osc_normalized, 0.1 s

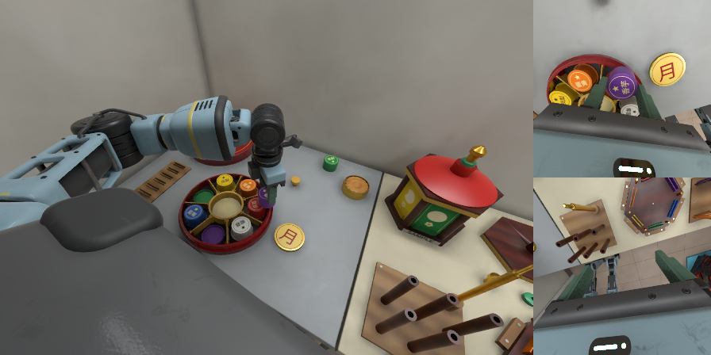R 390 -290 282, 1 1 -100, 0 -100 -1, 110. L 481 256 93, 1 1 -100, -57 -82 -1, 50. Base. Head 34 46. Camera 168 45 541, 57 39 -72, 56 -83 0

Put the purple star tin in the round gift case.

[0.000, 0.000, 0.000, 0.000, 0.000, 0.000, -1.00, -0.134, 0.066, -0.007, 0.000, 0.000, 0.000, 0.29, 0.000, 0.000, 0.000, 0.000, 0.000]
